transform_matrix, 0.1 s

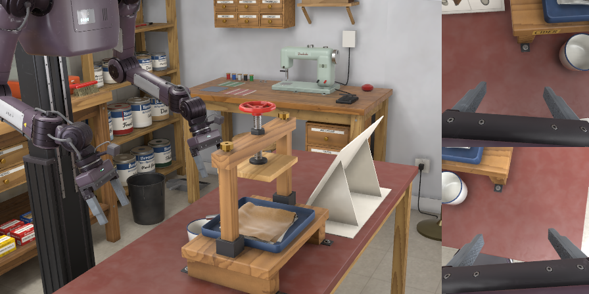R 375 -259 905, 38 10 -92, 24 -97 0, 110. L 404 197 869, 41 -7 -91, -18 -98 0, 97. Base. Camera 1296 -1240 1476, -49 82 -30, 86 51 -4
right matrix: 0.892 0.240 0.383 0.375 0.220 -0.971 0.096 -0.259 0.395 -0.001 -0.919 0.905; gripper: 0.110
left matrix: 0.896 -0.178 0.407 0.404 -0.163 -0.984 -0.071 0.197 0.413 -0.003 -0.911 0.869; gripper: 0.097
base: 0.000 0.000 0.000

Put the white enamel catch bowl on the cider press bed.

right matrix: 0.892 0.240 0.384 0.375 0.220 -0.971 0.096 -0.259 0.395 -0.001 -0.919 0.905
left matrix: 0.896 -0.221 0.386 0.384 -0.200 -0.975 -0.094 0.240 0.397 0.007 -0.918 0.889; gripper: 0.110
